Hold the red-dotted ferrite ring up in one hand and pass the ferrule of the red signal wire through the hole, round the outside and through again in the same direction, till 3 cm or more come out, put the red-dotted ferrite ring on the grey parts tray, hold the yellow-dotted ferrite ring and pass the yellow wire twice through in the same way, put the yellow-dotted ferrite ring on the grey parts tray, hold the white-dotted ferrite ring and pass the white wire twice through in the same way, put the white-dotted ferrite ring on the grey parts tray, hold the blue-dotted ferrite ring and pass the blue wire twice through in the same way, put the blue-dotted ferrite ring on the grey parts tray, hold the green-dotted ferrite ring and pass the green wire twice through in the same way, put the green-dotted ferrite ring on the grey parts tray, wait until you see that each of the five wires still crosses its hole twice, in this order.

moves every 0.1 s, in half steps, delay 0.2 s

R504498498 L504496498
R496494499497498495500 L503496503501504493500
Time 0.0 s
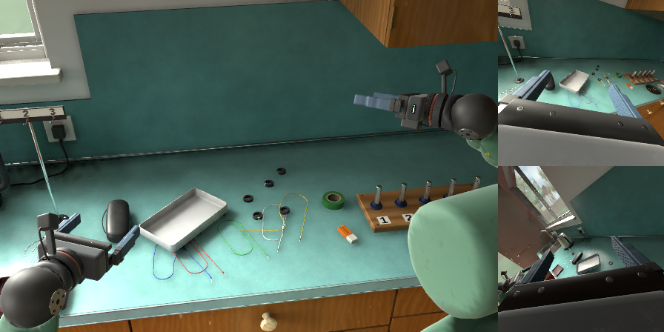C534 R564621495416507553552535578110e703701465 L436651431525518595596505474110e414738298

R483486498492496488495 L504496511501508480495
R469478500486494480500 L503496518500510469500
R457474500481492473497 L505494522502514464493
R454470498478490470500 L503492521502514464500
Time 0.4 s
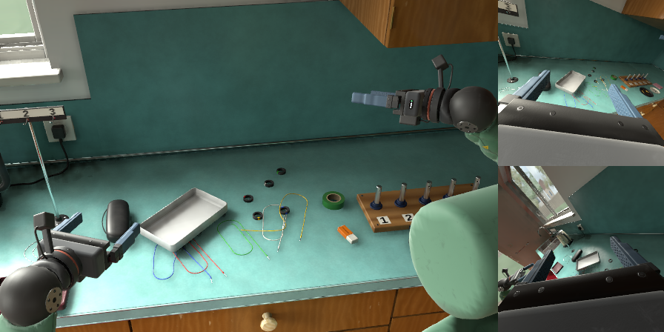C534 R561619495415514551553535578105e701698467 L436651433530515594596496471110e415739300

R453468497476488469497 L505492522501514462497
R456468496478490468500 L505492522501514462500
R456468496478490468496 L505492522501516462497
R451472495479492469500 L504492520501516462500
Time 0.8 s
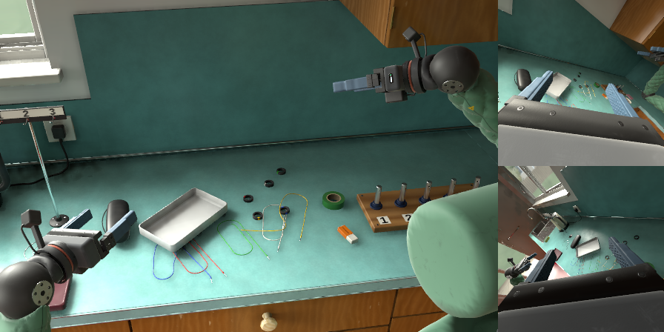C534 R551614496418539541555536576099e689681479 L436651438541505591588471462100e417743306

R444476497479496469494 L503490521501514462500
R429492500481504470500 L505490522503514463500
R415510501482514474496 L503492524501514462495
R411532503490524484500 L503494524500514460500
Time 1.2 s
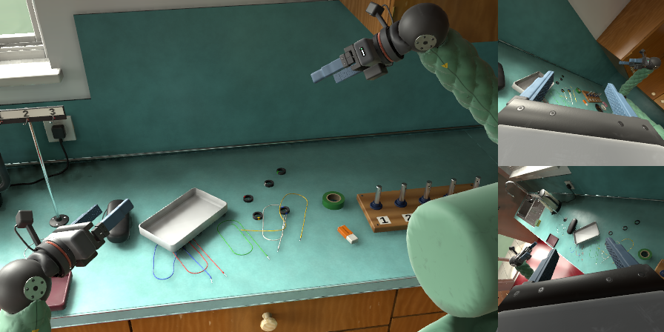C534 R540609496427562530559534573089e672664488 L437649443550492586572449453097e421749314

R417548505500532494496 L503494524498514462497
R427560506506538502500 L508494525498514462500
R438564505509538508497 L508494528497512463497
R445566506515536510500 L508498531496512462500
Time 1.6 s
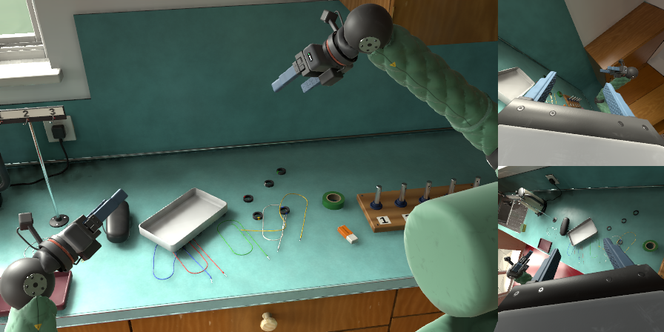C534 R521617497440570538574532559081e654655493 L437649448555478581551432447089e426754322

R451568508518534510495 L507498529496512462497e532526543
R454574511522532508500 L505502531494510461500
R457584516525530508495 L505502534494510461497
R466586524529518503500 L508504536493510462500
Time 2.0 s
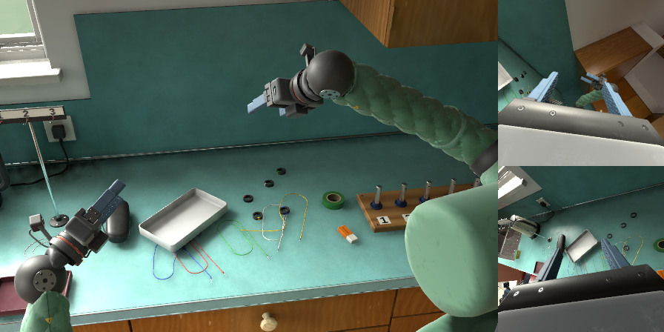C534 R509632499448562559585531541073e645658494 L437649455554465577525420446083e432759329

R478588531534506497496 L510504538490510462497
R497578537533494492500 L511506539490510462500
R511562536532486488496e551524493 L513508537489510464497
R518550534527478484500e562514492 L513510540487510463500
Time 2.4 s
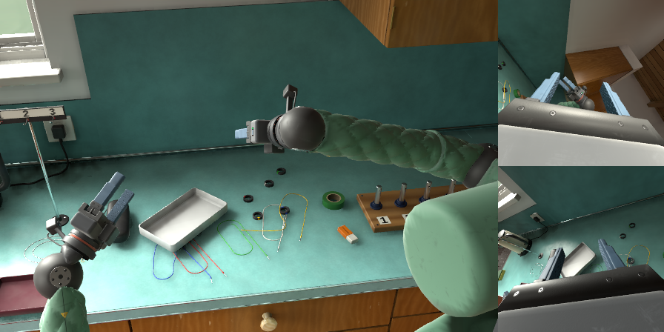C534 R503648504455549575589525537064e641667494 L438651462549457575501414450077e436762334

R521546534523474483495e569510490 L512512542486508464497
R517552536520472480500e564512489 L512516544484508463500
R509556539515472479495e553508490 L513516543483508464497
R495568540508472478500e535508493 L515516541482510466500
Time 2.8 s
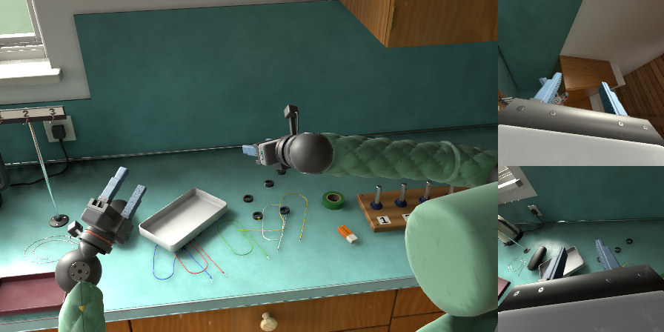C534 R506662513448538576584505555055e653670492 L441654472542451577472413460071e438763337

R479580543501472477495e508506497 L516516540482508466496
R465586541491478477500e482504503 L516514537480508467500
R452586535480482477495e454502508 L518514534478508468497
R449574525477488480500e443502509 L515512529479506472500e428440483
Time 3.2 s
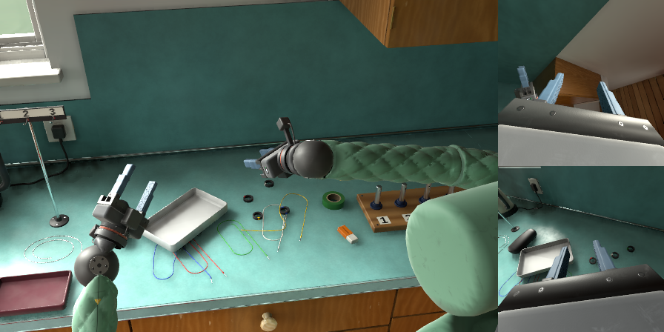C534 R503677522441544567571489569045e661670491 L443658481534452581448419473064e434760336

R457554516482494487500e447502507 L511510518484504479500e442448487
R470538511484498491500 L514506512487504484500e445444487
R474534509484498491500 L515502510488502487500e422412480
R474532509485498493497 L513500509489502488496e405382479
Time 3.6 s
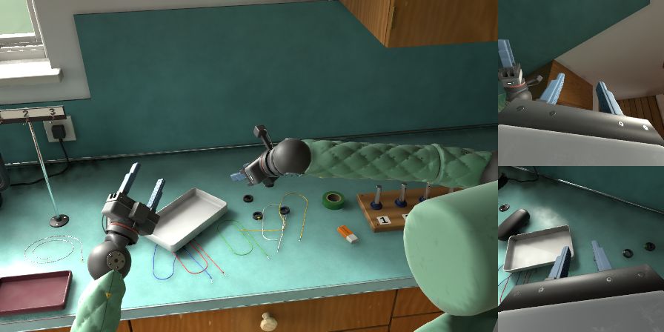C534 R493692527443560556565491576040e652670492 L446661486529456585433427486061e421749331

R475528508488498492500 L513500509491504489500e399358482
R479524506490498494500 L509502508489502488500e416362491
R480520504491498495500 L509502505489500488500e442394500
R485520505491498495500 L510504503488502490500
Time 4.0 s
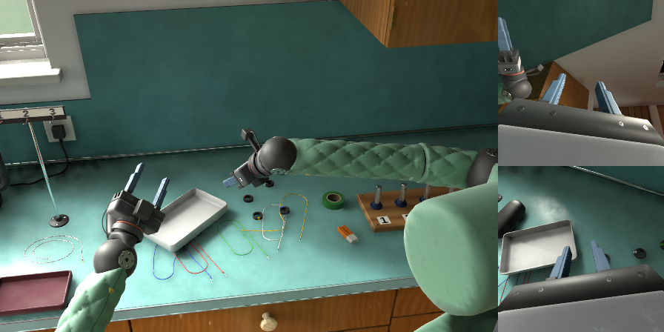C534 R488698529446568549563495577037e645670493 L447662489528460587426433492057e401724325

R484520507491498495500 L510502506489502491500
R481520507490498494497 L512502508488502487497
R479524506490500494500 L516506509482504482500
R485516503493500496497 L513506506482504484500
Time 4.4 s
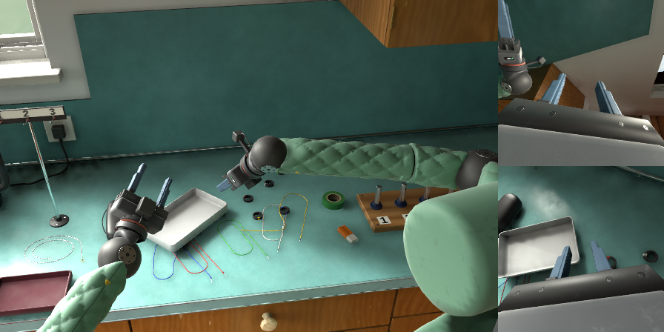C534 R483704531448573543562498578037e639671494 L448663490525465590421439498057e391704324

R494508500496500499500
R503498500
hold
hold
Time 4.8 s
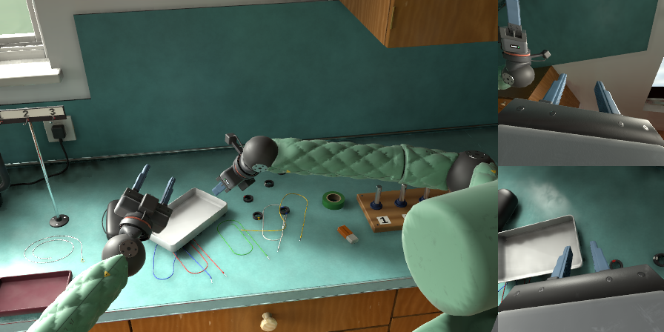C534 R480707532449577540562500579034e634671494 L450665491524471593416446505054e387694325

hold
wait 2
R504496498 L504494498
R505494497 L507492498
hold
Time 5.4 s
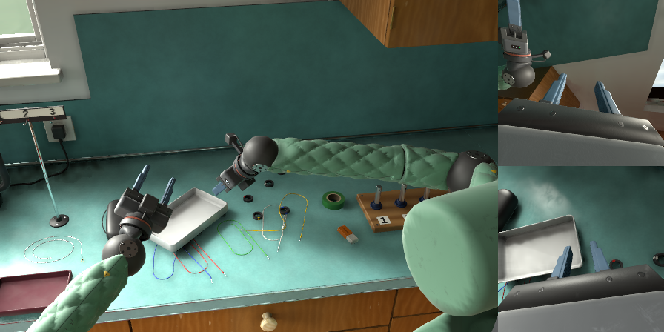C534 R480707532449577540562500579034e634671494 L450665491524471593416446505054e387694325

hold
hold
R497506497 L507502501492500491497
R491514498500498500496 L513508503482500482500
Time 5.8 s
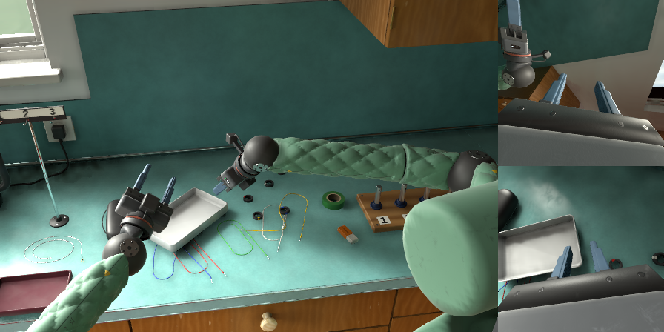C534 R481706532449577540562500579034e634671494 L451665491524471593416446505054e387693325

R483524498 L519510503474502478500
R482528500500498500500 L521510500470504477494
R480530502 L520512498467502477500
R484528507 L520514496466500479497
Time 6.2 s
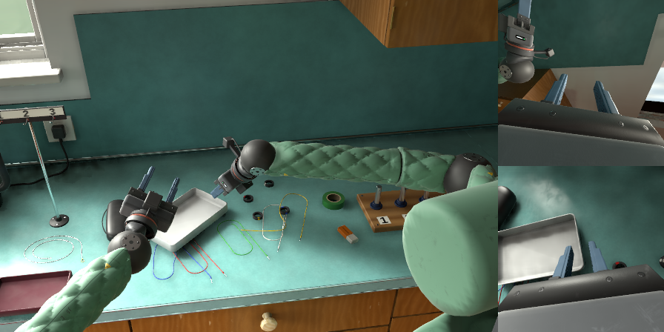C534 R478711532449577539561500579030e633673493 L453667492522481596410458512045e385686327

R488524508 L521516494466498481500
R492520506500500500470 L521518494466498481500
R496510505 L522518495464496480500
L521520494463494482495
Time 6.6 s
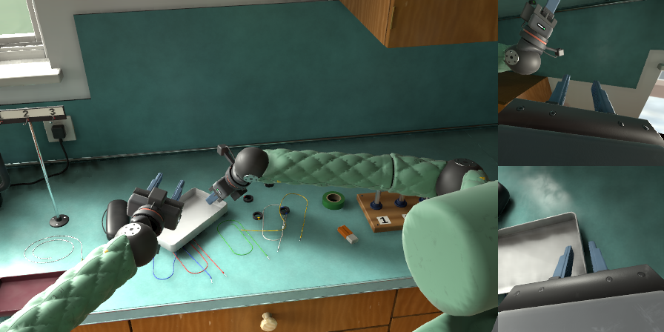C534 R475717533449577539561500579020e629676493 L456670492520501598405476520042e382674328

R501498498 L522520493465492483500
L519522493465490486497
L521524491465488486500e500484537
L521524491465486486500e502484544
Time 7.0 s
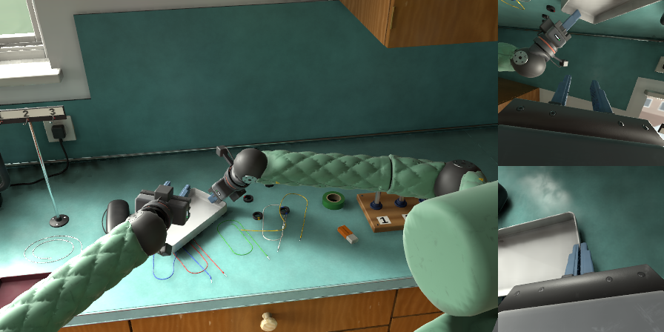C534 R474718534449577538561500580002e628677493 L460675491517522596402493519034e382667332

R501494498499500502500 L519524490465486486500
R501488498496500505500 L519524490465486488496
R503484500493500508500 L518522489468486491500
R504482498492500506500 L516520490471486491500
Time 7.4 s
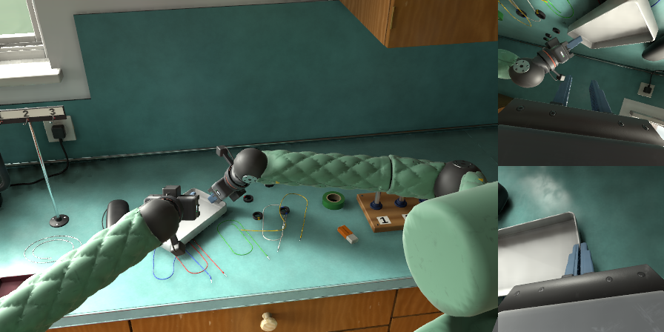C534 R474717534449577538560501580002e628677493 L463681489511544589401507509030e382663338

L511510493483492496500
R503490497497500503500 L507502495493496499500
hold
hold
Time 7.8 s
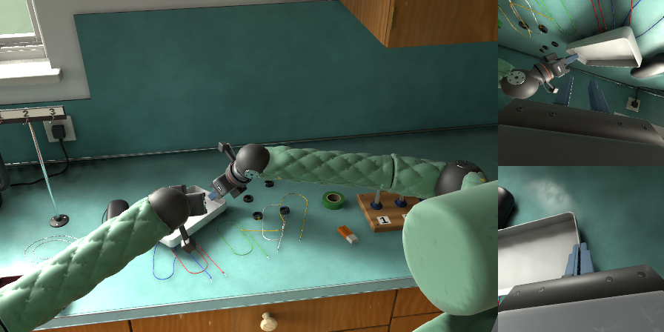C534 R474715534446577535560506580002e629678493 L466685488507557582401512501030e382662345

R506496500500508500500e487498500 L504502498494498498500
R510496501500518500500 L508506497487494497497
R513494500500524500500 L510510495484492497500
R516496500499524502500 L510510495484492497500
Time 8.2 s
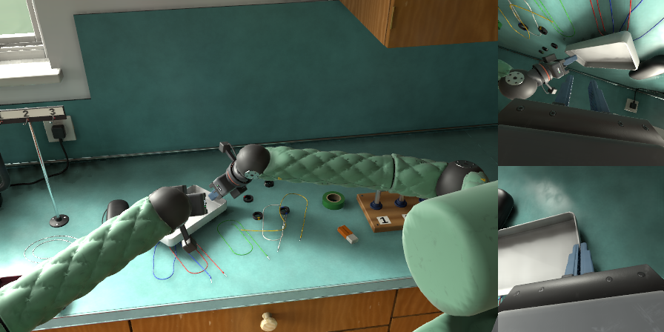C534 R475715534447577537563507577002e629678493 L466685487507560580401513499030e383662346

R516496500499524502500 L508512494483492496500
R516496500500524500500 L509512492483490496500
R514496499500524500500 L512512492481490497500
R514496502502524501500 L512512492481490497497
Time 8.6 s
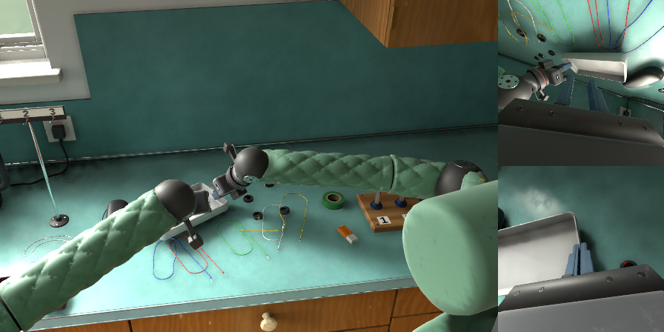C534 R477715535454577545576507565002e628678492 L467688487504569573402515491027e383662351

R513498500500520500500 L511512493481490497500
R511500499501516498500 L511512491481490497500
R508502499504510495500 L511512491480490496500
R506506500505506494500 L511510491481490497500
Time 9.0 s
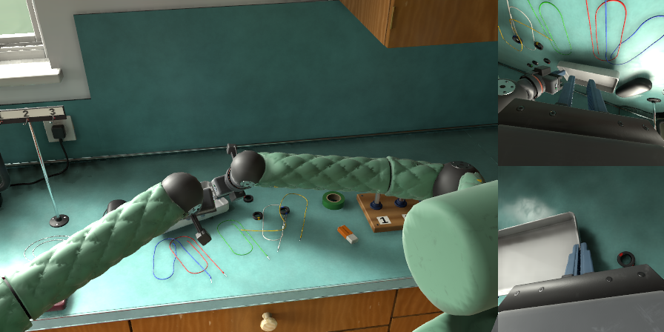C534 R479715535462577552585507552002e627678492 L469692485501577563403516482024e385662357

R504506498504502493500 L512510492481490497500e510496538
R503506497502500494528 L512512492481490497497
R501502498 L512512492481490497500
L512512489481490497500
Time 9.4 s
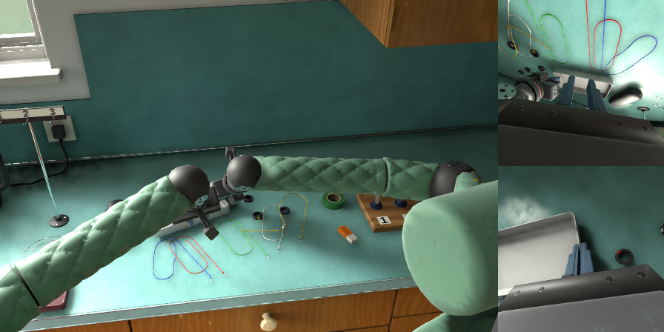C534 R480717535468577555587501549002e624678492 L471695484499585552405515473024e386661363

L512512489481490497500
R503494497 L511512491480490496497
R504484493 L512510492480490496500
R506470490 L511510491481490497500
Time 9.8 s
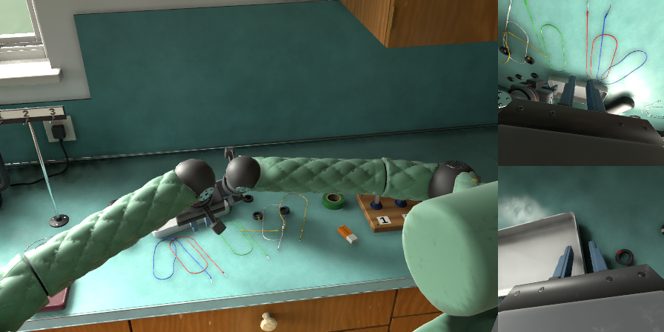C534 R480718535468577556587500549030e624678492 L473698482497591541407513465018e388661368

R510454485e497478503 L512510489483490496500
R517446483501498498500 L512510489483490496500
R529444485502488501500 L512510489481490497500
R540454490502478501504 L513510490481490497497
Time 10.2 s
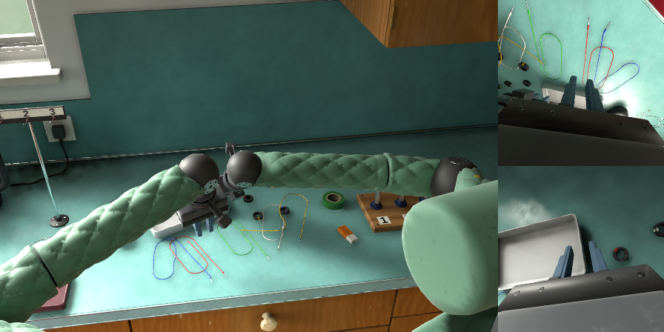C534 R481712533468577556587500550030e625675493 L474701480498596528411511456018e390661373

R549470498502472501500 L515508492481490497500
R552484500500468500507 L512508492481490497500
R554490504500464503500 L511508491481490497500
R553492503500464503503 L511504491484492497500
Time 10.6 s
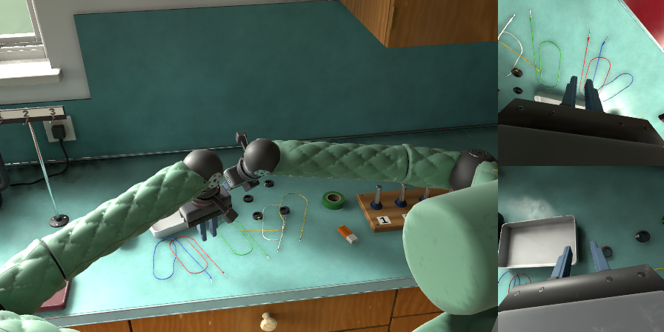C534 R489704531459576551578500562038e635671494 L476703479498599515414506449015e392661378

R554494504502464501500 L511504491484492497500
R554494502502464501500 L508502491486492498500
R553494503500464503500e562500490 L508500494490496499497
R553492503500466503504 L504498498496498499497
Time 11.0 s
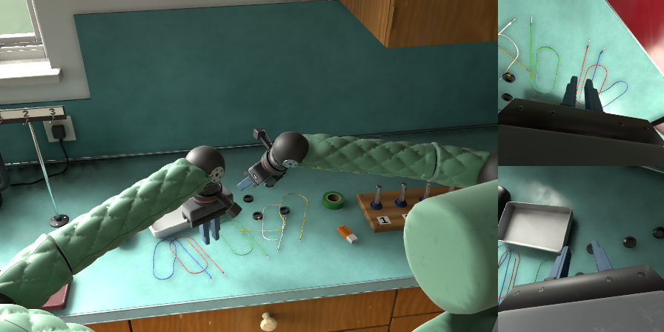C534 R499703532447575540560500580040e652671492 L478705477500600503418502443015e393662382

R546492502502470501500 L501498498500500500497
R537496500500476500500
R521496500500486500500
L503496500
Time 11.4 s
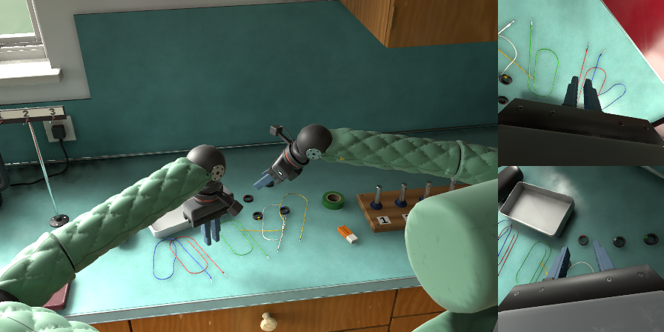C534 R509702533439574527540500592044e665670490 L478705477500600500418500442012e394662383

hold
hold
R494506500
R486516504
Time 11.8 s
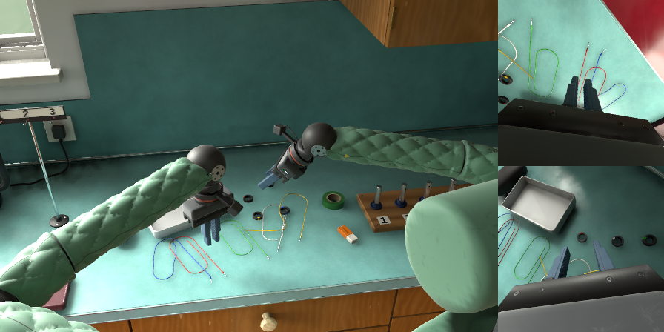C534 R511702533438574525536500593044e668670489 L478705477500600500418500442012e394662383

R477530509
R471536512
R470538511
R472536511500500500500
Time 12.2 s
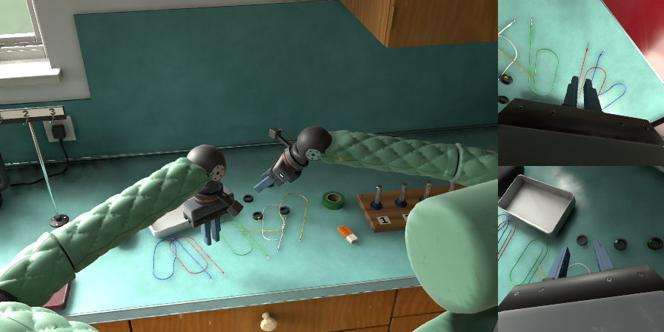C534 R507707535438574524536500593044e665672490 L478705477500600500418500442012e394662383

R478530507
R484528507
R486522504
R489520504
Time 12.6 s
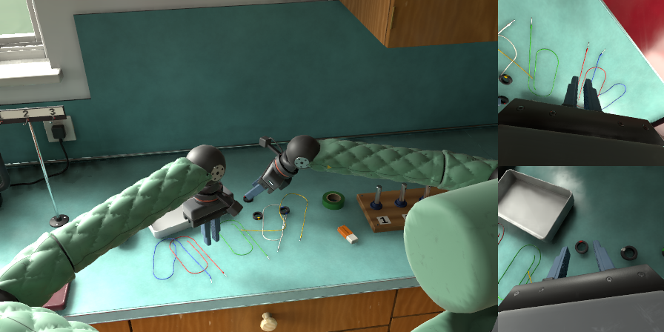C534 R501715537438574524536500593044e658676490 L478705477500600500418500442012e394662383

R493514502
R494508500
hold
R501498498
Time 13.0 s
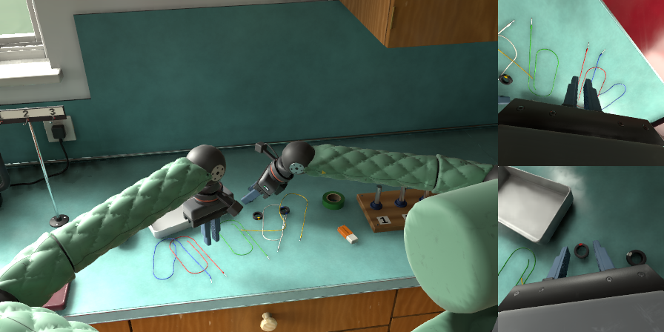C534 R499719538438575524536500593044e655679490 L478705477500600500418500442012e394662383

hold
R503496500500500500460
R501496498500500500460
R501496498500500500460
R503496497500500500460
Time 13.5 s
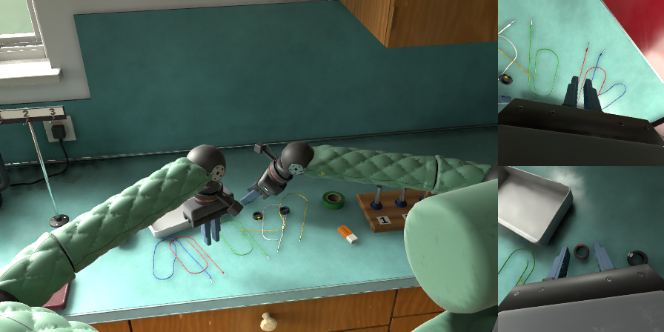C534 R498719538438574524536500593044e655679490 L478705477500600500418500442012e394662383

R503496497500500500490
R501496498500500500490
R501496498500500500490e487500502 L504504495
Re487500502 L505514494
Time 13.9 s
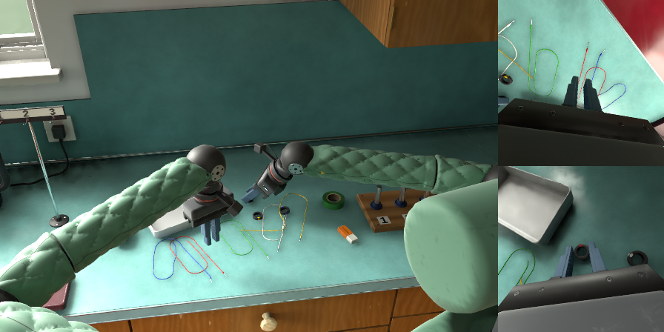C534 R498719538438575524536500593028e655679490 L478705477500600500418500442012e394662383

L508530491
R504498498 L511544491e506516508
R504490498 L512550489
R507476498 L508544491
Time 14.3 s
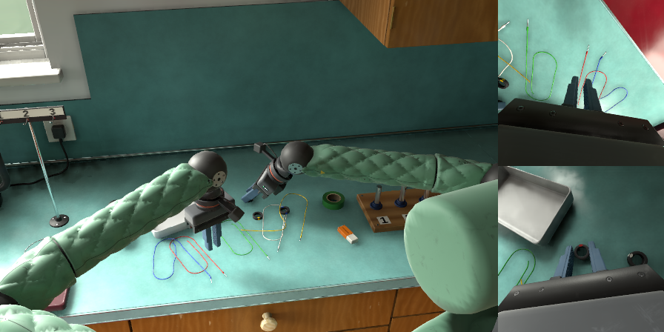C534 R498719538438575524536500593028e654678491 L479710476500600500418500442012e394664383

R508454497 L507536492
R511436493 L504526495
R511432493 L503518497
R512444495 L501512498
